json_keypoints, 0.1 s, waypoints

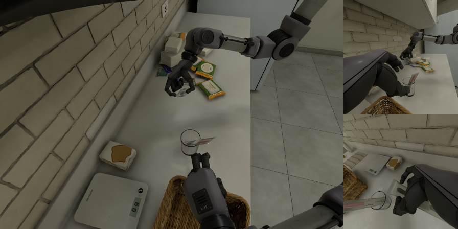R 547 -124 1098, -13 70 -70, 95 -12 -29, 23, tips 15 20 108, 23 72 109, 5 45 66, -12 42 58, -28 39 53. L 528 201 1142, -36 -61 -71, -40 79 -47, 52, tips 15 -13 125, 24 -80 125, 5 -81 126, -11 -40 66, -27 -38 59. Base. Camera 648 361 1587, -8 -63 -77, -99 14 -2
{"right": {"points": [562.0, -208.0, 1182.7, 526.4, -121.4, 1104.7, 567.0, -126.4, 1092.3], "thumb": [15.2, 20.3, 108.2], "index": [23.2, 71.6, 109.2], "middle": [5.0, 44.6, 66.0], "ring": [-11.6, 41.9, 58.2], "little": [-27.5, 39.3, 53.3]}, "left": {"points": [571.8, 274.4, 1226.8, 513.9, 229.7, 1125.0, 542.8, 172.9, 1159.1], "thumb": [14.7, -13.2, 124.6], "index": [23.5, -80.2, 125.4], "middle": [5.0, -80.7, 125.6], "ring": [-11.3, -40.3, 65.7], "little": [-27.0, -37.6, 59.2]}, "base": [0.0, 0.0, 0.000]}

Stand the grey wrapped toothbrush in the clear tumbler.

{"right": {"points": [568.7, -172.1, 1205.0, 528.3, -78.1, 1140.9, 554.9, -75.8, 1133.5], "thumb": [16.0, 25.1, 106.8], "index": [22.3, 68.1, 108.2], "middle": [5.0, 44.1, 66.4], "ring": [-11.4, 41.2, 58.7], "little": [-27.3, 39.3, 53.2]}, "left": {"points": [572.8, 274.2, 1227.6, 514.6, 230.3, 1125.6, 543.7, 173.2, 1159.3], "thumb": [14.8, -12.9, 124.6], "index": [23.9, -80.4, 125.4], "middle": [5.0, -80.2, 125.5], "ring": [-11.6, -40.7, 64.8], "little": [-27.1, -37.5, 59.3]}, "base": [0.0, 0.2, 0.001]}
